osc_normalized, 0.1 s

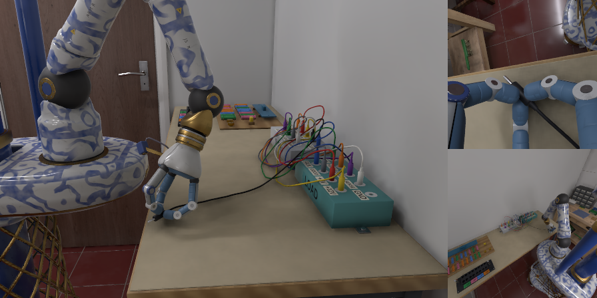R 285 -220 869, -39 -38 -84, 60 59 -54, 9, tips 0 -12 130, 12 4 132, -12 4 132. Base. Camera 361 -862 1215, 8 95 -31, 100 -8 0

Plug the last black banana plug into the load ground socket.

[0.013, 0.000, 0.091, 0.022, -0.044, -0.028, 1.00, 0.000, 0.000, 0.000, 0.000, 0.000, 0.000, 0.000, 0.000, 0.000, 0.000, 0.000, 0.000]
